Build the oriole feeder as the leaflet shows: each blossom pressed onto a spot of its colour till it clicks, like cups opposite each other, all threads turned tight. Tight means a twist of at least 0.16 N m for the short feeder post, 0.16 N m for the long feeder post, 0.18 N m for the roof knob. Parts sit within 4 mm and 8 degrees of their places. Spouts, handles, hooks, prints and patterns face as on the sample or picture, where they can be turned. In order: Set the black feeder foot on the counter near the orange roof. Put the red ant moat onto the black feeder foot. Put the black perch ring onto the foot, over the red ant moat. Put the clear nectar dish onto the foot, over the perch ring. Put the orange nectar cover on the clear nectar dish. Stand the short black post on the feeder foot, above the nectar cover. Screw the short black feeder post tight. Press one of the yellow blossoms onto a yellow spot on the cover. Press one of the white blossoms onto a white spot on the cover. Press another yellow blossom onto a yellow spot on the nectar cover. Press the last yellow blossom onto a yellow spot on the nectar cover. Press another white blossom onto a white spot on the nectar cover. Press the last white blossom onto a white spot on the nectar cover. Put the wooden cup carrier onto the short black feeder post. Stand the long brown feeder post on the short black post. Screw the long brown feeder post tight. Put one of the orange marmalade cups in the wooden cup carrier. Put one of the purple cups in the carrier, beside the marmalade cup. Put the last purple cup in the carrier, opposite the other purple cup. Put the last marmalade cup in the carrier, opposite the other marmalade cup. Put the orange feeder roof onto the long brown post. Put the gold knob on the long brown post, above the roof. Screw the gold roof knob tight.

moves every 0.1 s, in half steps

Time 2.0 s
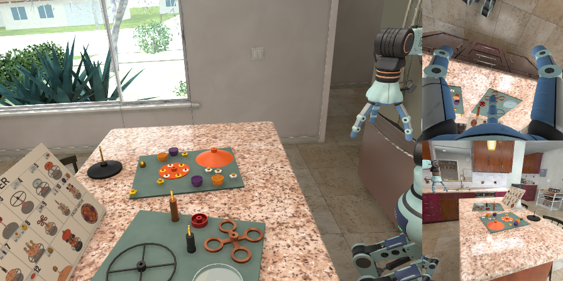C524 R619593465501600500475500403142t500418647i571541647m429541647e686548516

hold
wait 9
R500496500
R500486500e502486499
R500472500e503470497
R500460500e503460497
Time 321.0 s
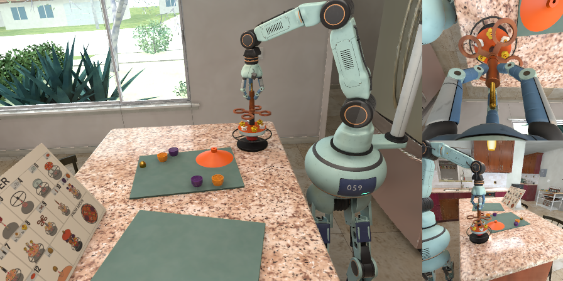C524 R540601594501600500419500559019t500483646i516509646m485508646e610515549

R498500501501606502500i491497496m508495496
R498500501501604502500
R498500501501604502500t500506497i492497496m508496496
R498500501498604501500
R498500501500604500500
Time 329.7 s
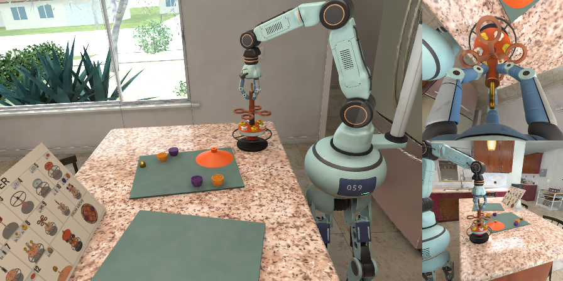C524 R540601594501600500454500589017t500483645i514507645m485508645e610515549

R500498500501516502500t500523486
R500498500501516502500i471486479
R500498500500518500500
R498498501500518500500
R500498500500518500500
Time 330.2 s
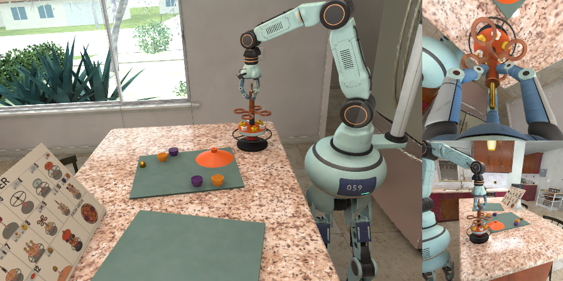C524 R540601594501600500469500595017t500484645i514507645m485508645e610515549

R500498500500518500500
R500498500500516500500
R500498500500516500500
R500498500500518500500
R500498500500518500500
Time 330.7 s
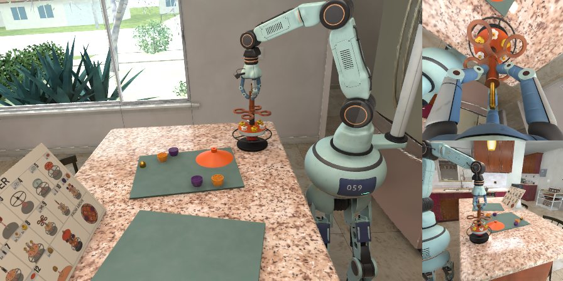C524 R540601594501600500485500599017t500484645i514507645m485508645e610515549

R500498500500518500500
R500498500500518500500
R500498500500516500500
R500498500501516502500
R500498500501518502500
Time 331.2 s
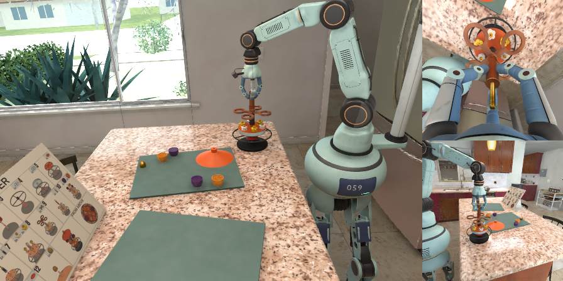C524 R540601594500600500502500600017t500484645i514507645m485508645e610515549

R500498500500518500500
R500498500500516500500
R500498500500510500500
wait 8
R500496500
hold
hold
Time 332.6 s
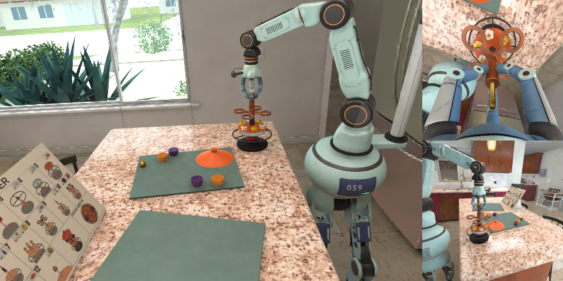C524 R540601594501600500511500599017t500484645i514507645m485508645e610515549

R500496500500508500500
R500496500500516500500
R500496500500518500500
R500498500500516500500
R500498500501516502500
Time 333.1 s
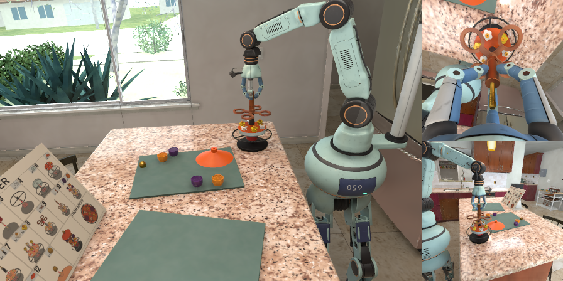C524 R540601594501600500523500597017t500484645i514507645m485508645e610515549

R500498500501518502500
R500498500500518500500i472486480m529482477
R500498500500518500500
R499498498500518500500
R499498498500518500500
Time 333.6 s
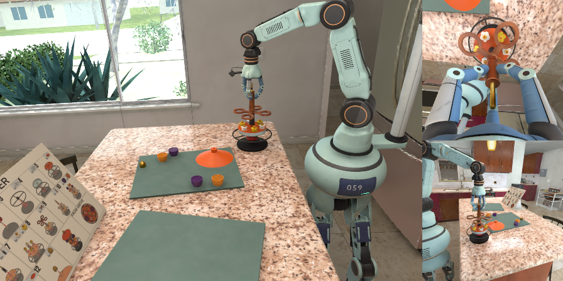C524 R540601594501600500539500592017t500484645i514508645m485509645e610515549

R500498500500516500500
R500496500500516500500
R500496500500518500500
R500498500500518500500
R499496498500518500500
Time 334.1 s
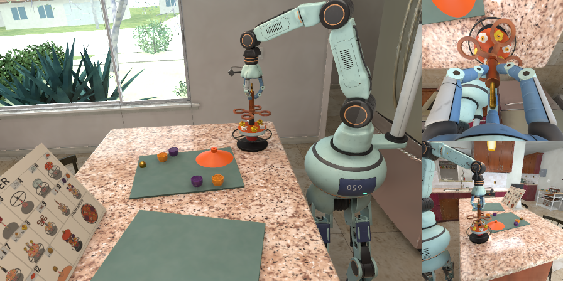C524 R540601594501600500554499584017t500484645i514508645m485509645e610515549

R499496498500518500500
R500498500501516502500
R500496500501516502500
R499496498500518500500
R498498501500516500500
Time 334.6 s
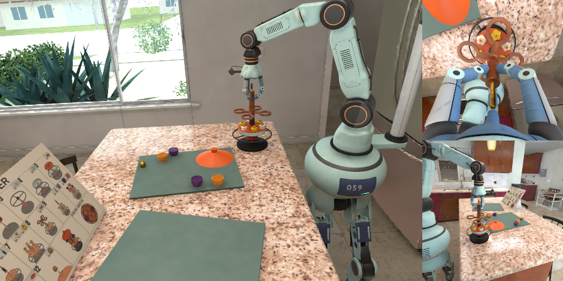C524 R540601594501600500567499574017t500484645i514508645m486509645e610515549

R500496500500510500500
hold
hold
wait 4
Rt499523486i471487480m528481477
hold
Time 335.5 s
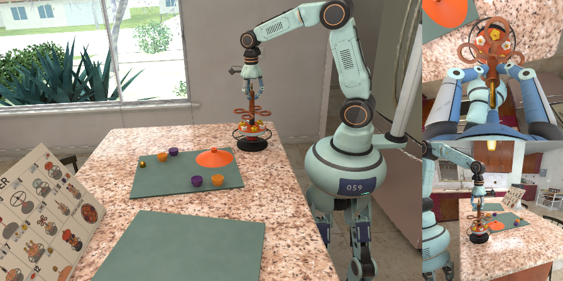C524 R540601594501600500570499571017t500484645i514508645m485509645e610515549

R499496498
hold
hold
R499496498500508500500
R499496498500514500500
R499496498500516500500
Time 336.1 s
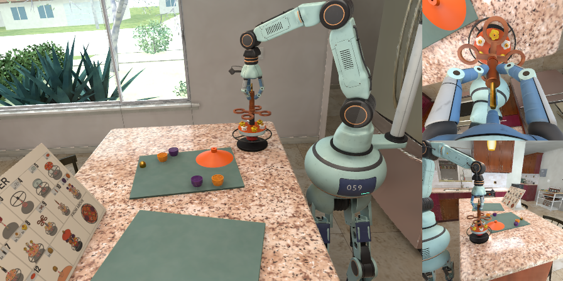C524 R540601594501600500575499567017t500484645i514508645m485509645e610515549

R499496498500518500500
R499496498501518502500
R499496498501518502500
R500496500500518500500
R500496500500518500500
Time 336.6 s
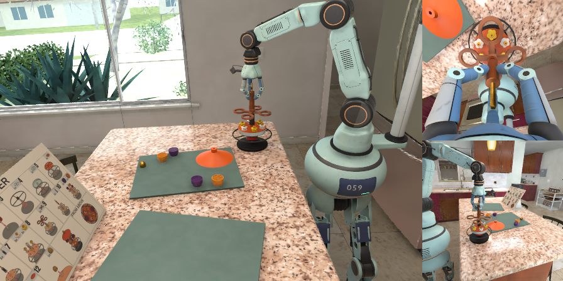C524 R540601594501600500584499553017t500484645i514508645m485509645e610515549

R499496498500518500500
R499496498500518500500
R499496498500518500500
R499496498500518500500
R499496498500518500500
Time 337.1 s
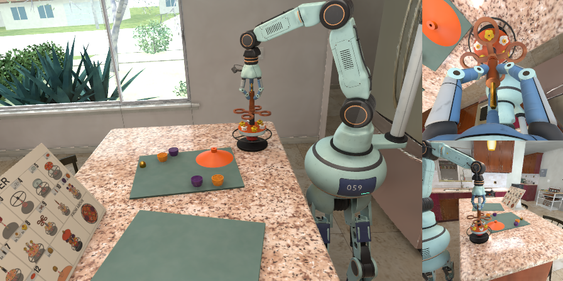C524 R540601594501600500592499539017t500484644i514508645m486509645e610515549

R499496498501518502500
R499496498501518502500
R500496500500518500500
R498496501500518500500
R499496498500518500500
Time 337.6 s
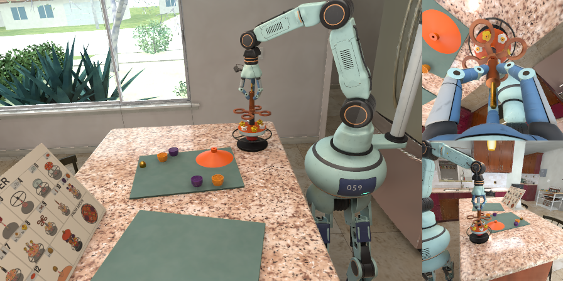C524 R540601594501600500597499523017t500484644i515507645m486510645e610515549

R499496498500518500500i470488480m528479477
R500496500498518501500
hold
R498496501500504500500
hold
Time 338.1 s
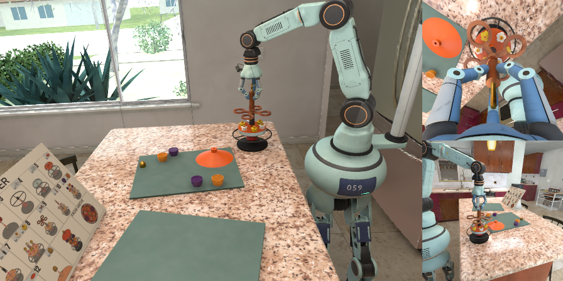C524 R540601594501600500599499514017t500484644i515507645m487510645e610515549

R500496500501502502500i469489479m527478476
hold
hold
hold
R498496501500506500500
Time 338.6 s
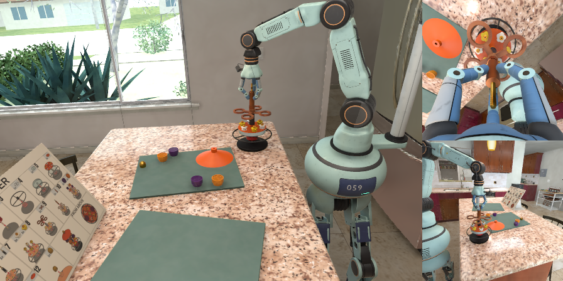C524 R540601594500600500599500513017t500484644i515507645m487510645e610515549

R498496501500512500500
R500496500500516500500i469490480m527477476
R500496500500516500500
R498496501500514500500
R500496500500516500500
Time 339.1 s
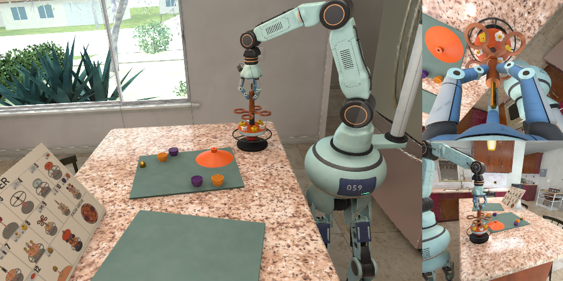C524 R540601594501600500600499501017t500484644i515507645m487510645e610515549

R500496500500516500500
R498496501500514500500
R500496500501514502500i468491480m527476476
R500496500501514502500
R498496501500510500500
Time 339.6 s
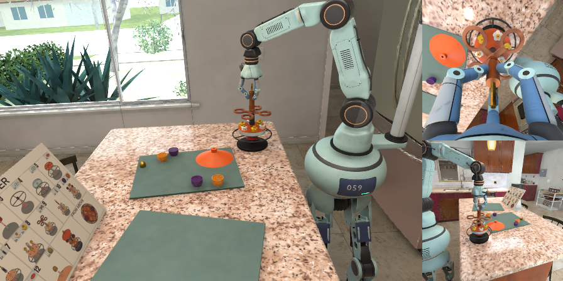C524 R540601594501600500599499489017t500484645i515507646m487510645e610515549

hold
hold
Ri468492479m526475475
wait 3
Rt500512494i483494492m515487490
Rt500499500i499500500m501500500
R500496500t500498500i502501500m498501500
Rt500496500i503502500m497501500
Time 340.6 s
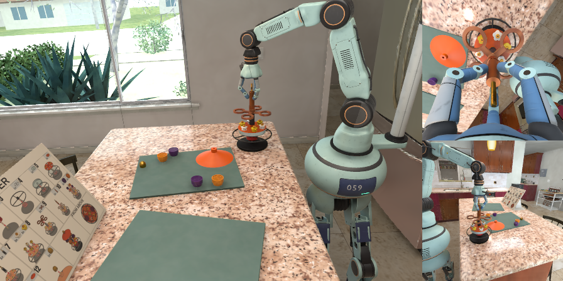C524 R540601594501600501599499488022t500482645i518508646m485512646e610515549

Rt500496500i502502499m497500499
Rt500498500
Ri502502500
R500500500t500498501i502502501m497501501
Rt500497501i502503501m496500501
Rt500496501
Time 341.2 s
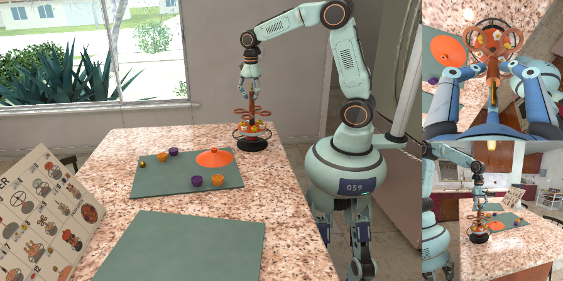C524 R540601594501600500599499487030t500477646i521511646m480512646e610515549

Rm497500501
Rt500498501i501501500
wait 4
R500504500
hold
hold
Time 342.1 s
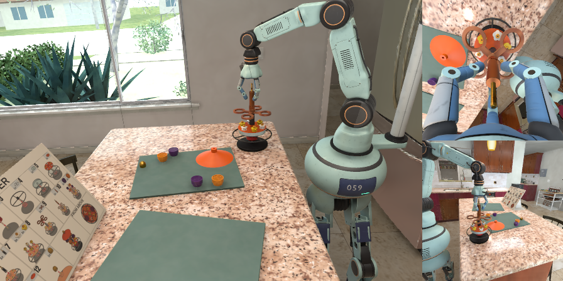C524 R540601594501600500599499487034t500475647i522513646m478512646e610515549

hold
Rt500501500i499500500m501500500
R500500500500496500500
R500500500500492500500
R500500500500486500500
R500500500500452500500
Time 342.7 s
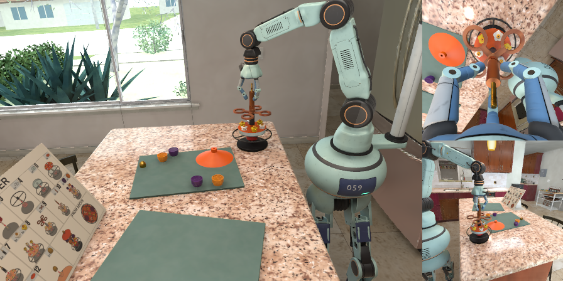C524 R540601594501600500600499493033t500476647i521513646m479512646e610515549

R500498500500416500500
R500498500500400500500
R500498500499398498500
R500500500499396498500
R500500500500404500500
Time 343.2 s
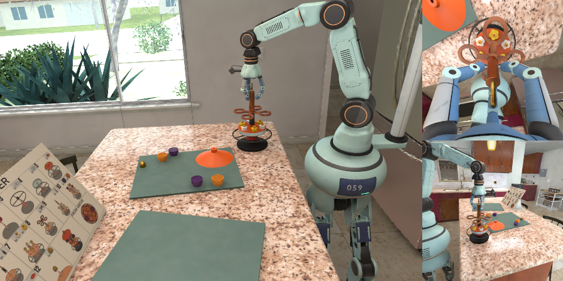C524 R540601594501600500568499573033t500476647i521513646m479512646e610515549

R500500500500440500500
R500500500500478500500
hold
hold
Rt500506500i495497500m505497500
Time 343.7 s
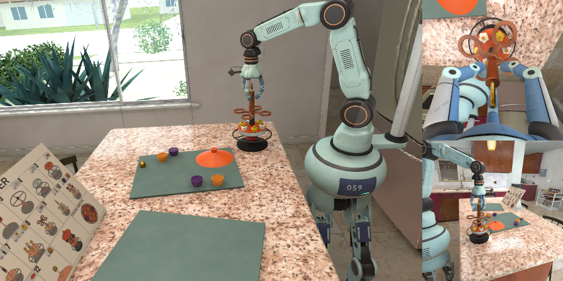C524 R540601594500600500546499589032t500476647i521512646m479512646e610515549

Rt500504499i497498499m503498499
Rt500512495i485491493m514491493
Rt500505500i496497500m504498500
Rt500500501i502501501m498501501
Rt500507497i490494495m511493494
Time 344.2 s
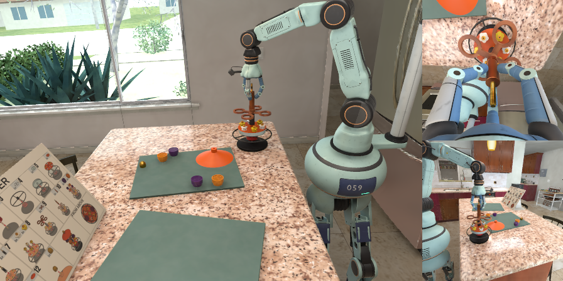C524 R540601593500600500546499589022t500482646i516509646m483510646e610515549

Rt500518489i477486484m525485483
Rt500525484i469482475m533481474
Ri470483476m532482475
Ri471484477m531483476
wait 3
R500498500500504500500
R500498500500510500500
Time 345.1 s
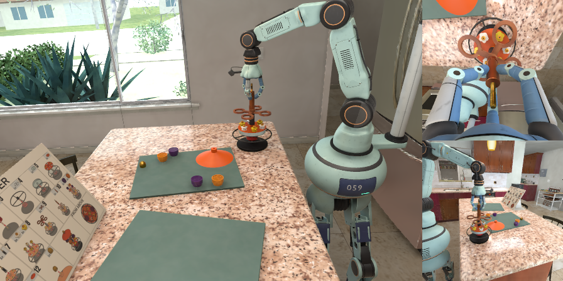C524 R540601593501600500548499588017t500484645i514508644m485509645e610515549

R500498500500514500500
R500498500500514500500t500520488i473485480m529483479
R500498500500514500500t500515492i479490487m522487486
R500498500500514500500t500516491i477490485m523485484
R498498501500514500500t500519489i473488482m525483481
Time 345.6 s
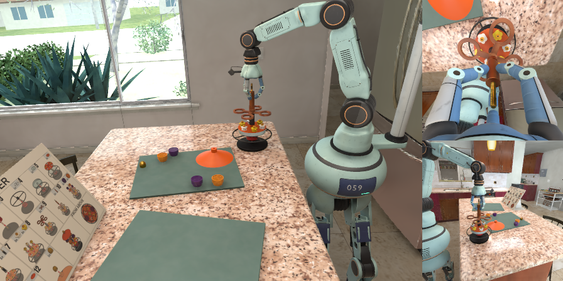C524 R540601593501600500559499581017t500484645i515507645m486510645e610515549

R498498501500512500500t500522487i470487478m528481478
R498498501500512500500t500523486i468487476m529480476
R498498501501514502500m528479476
R498498501501516502500i467488476
R498498501500514500500
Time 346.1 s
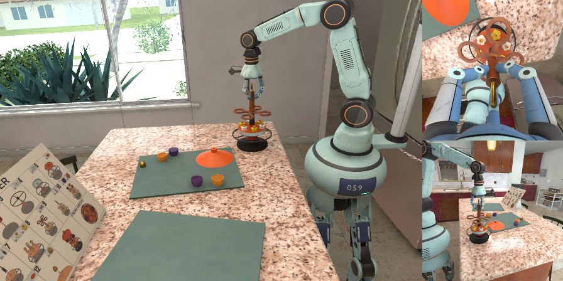C524 R540601593500600500568499573017t500485644i516505644m488511645e610515549

R498498501500514500500
R498498501500514500500i466490476m526477477
R498498501500514500500
R498498501500516500500i465492476m525475477
R498498501500516500500
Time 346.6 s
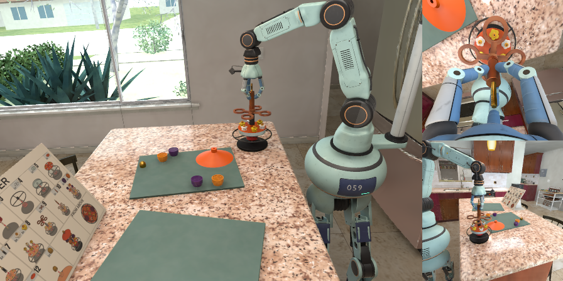C524 R540601593501600500576499564017t500485644i516504644m488512644e610515549

R498498501500516500500
R500498500500514500500i465494476m524473476
R500498500500514500500
R500498500500516500500t501522486i464495476m523471475
R500498500501516502500
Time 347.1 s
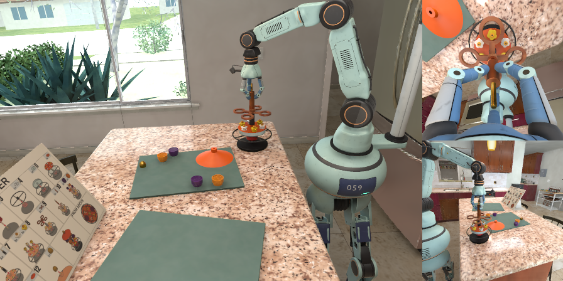C524 R540601593501600500584499554016t500485644i516504644m488513645e610515549

R500498500501514502500t501522486i464497476m523470475
R500498500500514500500
R500498500500510500500t501522486i464498476m522469475
hold
Rt501522487i463499477m522468475
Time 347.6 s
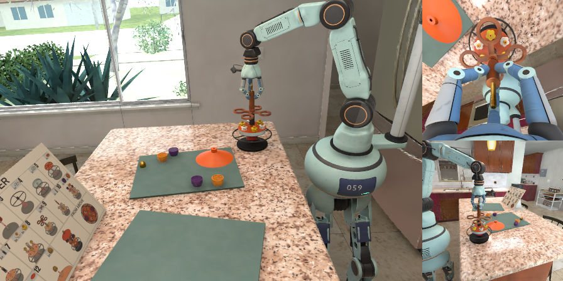C524 R540601594500600500588499547016t500485644i515504644m488513645e610515549

hold
Rt501522487i463500477m521467475
Rt501522486
Rt501522486i463501476m521466474
Rt501522487
Rt502522487i463501477m521465474
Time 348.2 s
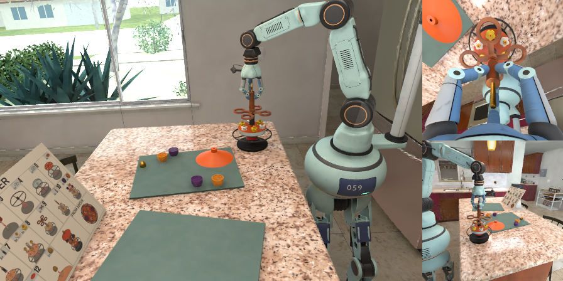C524 R540601594501600500588499547016t500485644i515505644m487513645e610515549

Rt502522487i463501477
Rt501517491i470500483m519472481
Rt500506497i490498496m508492496
Rt500499500i502498500m500501500
Rt500497500i504499500m498502500
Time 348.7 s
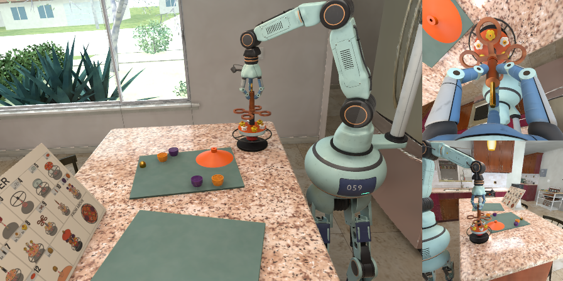C524 R540601594500600500588500547019t500483645i515507645m487513646e610515549

R499500498t500497500i504500500m496501500
hold
hold
Rt500499500i501501500
Rt500497501i502503501m497499501
Rt500496501i502504501m496499501
